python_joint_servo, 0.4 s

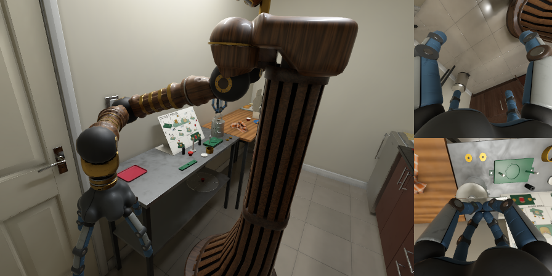R joints 101 106 -121 99 104 -57 -39, 374 -782 249, 1 1 -100, 88 47 1, 11, tips 0 -16 177, 15 -3 176, -2 14 177, -15 2 176. L joints -6 70 99 133 -70 -98 -37, 289 586 241, 0 0 -100, 0 -100 0, 195, tips 0 110 179, 110 0 179, 0 -110 179, -110 0 179. Torso joints 504. Base. Camera -58 900 731, 27 -88 -40, -94 -32 6
right.servo_j([1.771, 1.853, -2.114, 1.724, 1.821, -1.001, -0.689])
right.gripper.move(0.011)
right.move_thumb(0.000, -0.016, 0.177)
right.move_index(0.015, -0.003, 0.176)
right.move_middle(-0.002, 0.014, 0.177)
right.move_ring(-0.015, 0.002, 0.176)
left.servo_j([-0.113, 1.222, 1.720, 2.320, -1.215, -1.703, -0.639])
left.gripper.move(0.195)
left.move_thumb(0.000, 0.110, 0.179)
left.move_index(0.110, 0.000, 0.179)
left.move_middle(0.000, -0.110, 0.179)
left.move_ring(-0.110, 0.000, 0.179)
torso.move(0.504)
base.move(0.000, 0.000, 0.000)

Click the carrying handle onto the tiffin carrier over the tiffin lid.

right.servo_j([1.757, 1.829, -2.098, 1.598, 1.852, -1.050, -0.800])
right.gripper.move(0.000)
right.move_thumb(-0.002, -0.003, 0.169)
right.move_index(0.001, 0.011, 0.167)
right.move_middle(0.011, -0.002, 0.167)
right.move_ring(0.000, -0.011, 0.166)
left.servo_j([-0.110, 1.223, 1.718, 2.319, -1.216, -1.704, -0.640])
torso.move(0.503)
